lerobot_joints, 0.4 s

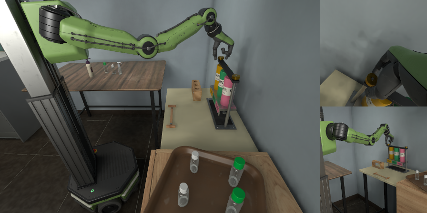R joints 67 5 48 -77 18, 774 -211 1039, 5 15 -99, 95 -33 0, 23, tips 15 21 125, 15 74 125, 7 44 74, -10 40 66. Torso joints 702. Base. Camera 236 -906 1292, 23 81 -55, 95 -30 -6
{"j1.pos": 66.6, "j2.pos": 5.1, "j3.pos": 48.2, "j4.pos": -77.1, "j5.pos": 18.0, "grip.pos": 24, "thumb_x.pos": 14.7, "thumb_y.pos": 20.7, "thumb_z.pos": 124.7, "index_x.pos": 14.7, "index_y.pos": 73.5, "index_z.pos": 125.2, "middle_x.pos": 6.7, "middle_y.pos": 43.7, "middle_z.pos": 73.7, "ring_x.pos": -9.9, "ring_y.pos": 40.4, "ring_z.pos": 66.2, "t1.pos": 701.9, "forward.pos": 0.0, "left.pos": 0.0, "turn_left.pos": 0.0}

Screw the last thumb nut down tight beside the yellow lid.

{"j1.pos": 69.5, "j2.pos": 4.3, "j3.pos": 42.8, "j4.pos": -75.6, "j5.pos": 0.4, "grip.pos": 23, "thumb_x.pos": 14.7, "thumb_y.pos": 20.7, "thumb_z.pos": 124.7, "index_x.pos": 14.7, "index_y.pos": 73.2, "index_z.pos": 125.2, "middle_x.pos": 6.6, "middle_y.pos": 43.9, "middle_z.pos": 73.3, "ring_x.pos": -9.9, "ring_y.pos": 40.7, "ring_z.pos": 66.2, "t1.pos": 701.9, "forward.pos": 0.0, "left.pos": 0.0, "turn_left.pos": 0.0}
